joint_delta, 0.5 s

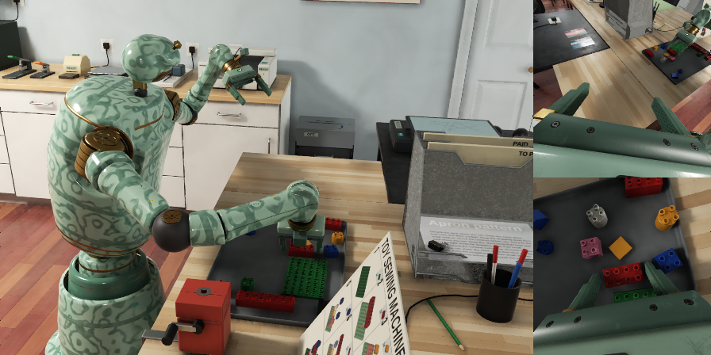R joints 86 42 -63 78 -113 99 -89, 625 -203 27, 0 50 -87, 100 0 0, 78. L joints 7 65 63 130 -106 108 -45, 415 379 263, 67 -48 -56, -64 -76 -11, 110. Torso joints 166. Base. Camera 677 -1387 720, -11 91 -39, 99 13 2

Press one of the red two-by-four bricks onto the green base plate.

R505501500502500503506475 B500500500
